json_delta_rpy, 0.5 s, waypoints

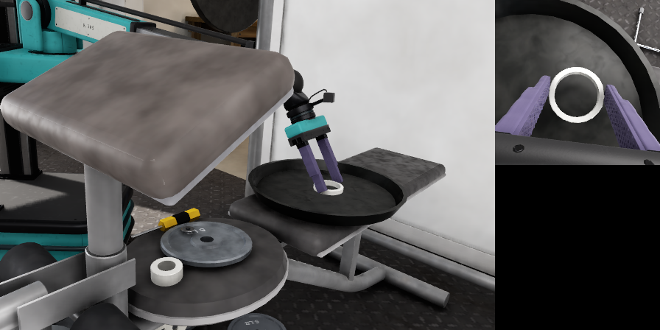R 891 -561 575, 41 -35 -84, -66 -75 -1, 73. Camera 598 -1566 959, 8 94 -33, 100 -6 7

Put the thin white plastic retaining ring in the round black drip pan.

{"arm": {"position": {"x": -0.4, "y": 0.4, "z": -4.5}, "rotation": {"roll": -0.1, "pitch": 0.1, "yaw": -0.5}, "grip": 0.51}}
